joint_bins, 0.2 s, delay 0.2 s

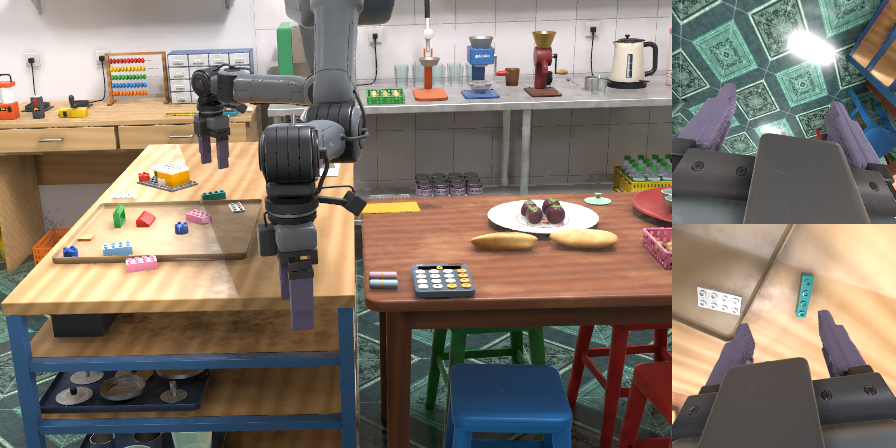R joints -14 -11 41 112 3 -94 -76, 250 -448 964, 0 -1 -100, 51 -86 1, 68. L joints 6 22 67 81 12 -104 -80, 204 737 1051, 0 0 -100, 0 -100 0, 94. Torso joints 663. Base. Camera 343 1828 1527, -17 -93 -31, -98 19 -3

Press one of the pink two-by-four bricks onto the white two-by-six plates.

120 138 93 128 125 130 161 184 128 128 128 128 128 128 128 255 128 128 128 128
